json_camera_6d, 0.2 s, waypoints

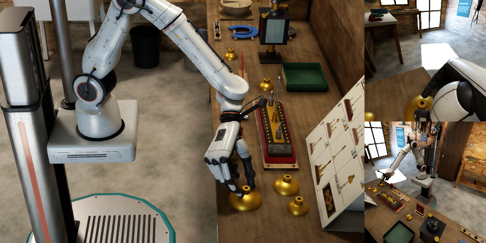R 182 190 1470, 42 89 14, -68 42 -60, 15, tips 22 40 177, 22 93 179, 9 61 105, -14 57 94, -30 55 85. Base. Camera 1040, -1 -82 -57
{"arm": {"position": [0.182, 0.190, 1.470], "rotation": [0.597, -0.158, -0.786, -0.681, 0.419, -0.601], "gripper": 0.015, "thumb": [0.022, 0.040, 0.177], "index": [0.022, 0.093, 0.179], "middle": [0.009, 0.061, 0.105], "ring": [-0.014, 0.057, 0.094], "little": [-0.030, 0.055, 0.085]}, "base": [0.000, 0.000, 0.000]}

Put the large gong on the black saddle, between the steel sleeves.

{"arm": {"position": [0.183, 0.192, 1.470], "rotation": [0.596, -0.161, -0.787, -0.680, 0.421, -0.601], "gripper": 0.008, "thumb": [0.022, 0.045, 0.177], "index": [0.022, 0.086, 0.179], "middle": [0.008, 0.062, 0.105], "ring": [-0.014, 0.057, 0.093], "little": [-0.030, 0.055, 0.085]}, "base": [0.000, 0.000, 0.000]}
